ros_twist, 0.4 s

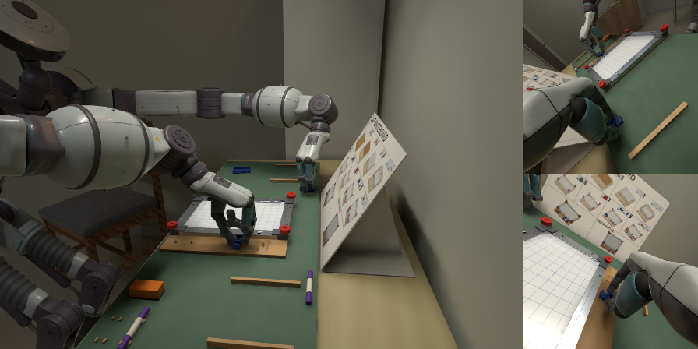R 745 -165 825, 5 1 -100, 100 -3 5, 3, tips 20 43 153, 25 77 155, 9 55 79. L 895 195 815, 0 0 -100, 24 97 0, 10, tips 22 -37 153, 23 -79 155, 9 -54 93. Base. Camera 932 -871 1242, -16 93 -34, 99 16 -4

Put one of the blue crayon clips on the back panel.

right_twist: {linear: {x: -0.001, y: -0.001, z: 0.031}, angular: {x: 0.00, y: 0.00, z: 0.00}}
right_gripper: {position: 0.009}
right_thumb: {thumb_x: 0.000, thumb_y: -0.013, thumb_z: 0.000}
right_index: {index_x: -0.001, index_y: 0.011, index_z: -0.002}
right_middle: {middle_x: 0.000, middle_y: -0.001, middle_z: 0.004}
left_twist: {linear: {x: 0.000, y: 0.000, z: 0.000}, angular: {x: 0.00, y: 0.00, z: 0.00}}
left_gripper: {position: 0.010}
left_thumb: {thumb_x: 0.000, thumb_y: 0.000, thumb_z: 0.000}
left_index: {index_x: 0.000, index_y: 0.000, index_z: 0.000}
left_middle: {middle_x: 0.000, middle_y: 0.000, middle_z: 0.000}
cmd_vel: {linear: {x: 0.000, y: 0.000}, angular: {z: 0.000}}
